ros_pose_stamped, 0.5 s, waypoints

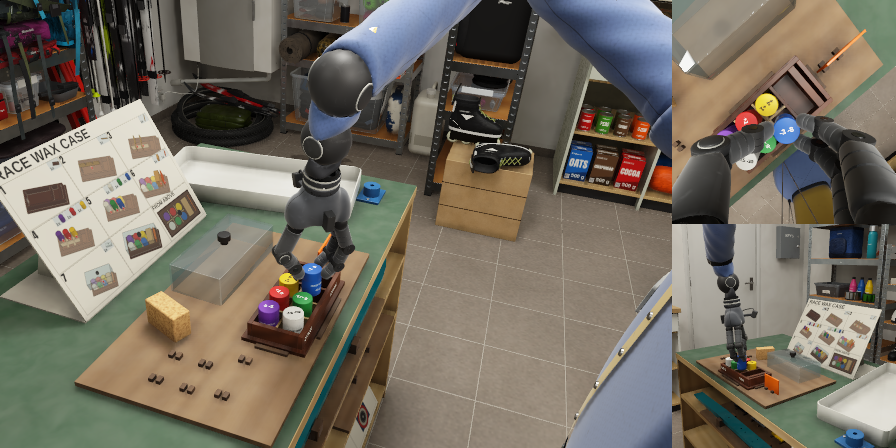R 663 -57 110, 14 -9 -99, -44 -90 2, 26, tips 0 -24 176, 15 25 178, -15 24 178. Camera 146 590 687, 51 -70 -51, -79 -61 6
pose: {position: {x: 0.6628, y: -0.0570, z: 0.1101}, orientation: {x: 0.971, y: -0.223, z: 0.078, w: 0.027}}
gripper: {position: 0.0258}
thumb: {thumb_x: 0.0000, thumb_y: -0.0239, thumb_z: 0.1765}
index: {index_x: 0.0152, index_y: 0.0248, index_z: 0.1783}
middle: {middle_x: -0.0152, middle_y: 0.0240, middle_z: 0.1780}

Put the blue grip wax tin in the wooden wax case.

pose: {position: {x: 0.6632, y: -0.0570, z: 0.0793}, orientation: {x: 0.971, y: -0.223, z: 0.078, w: 0.027}}
gripper: {position: 0.0113}
thumb: {thumb_x: 0.0000, thumb_y: -0.0126, thumb_z: 0.1726}
index: {index_x: 0.0152, index_y: 0.0157, index_z: 0.1756}
middle: {middle_x: -0.0152, middle_y: 0.0159, middle_z: 0.1755}
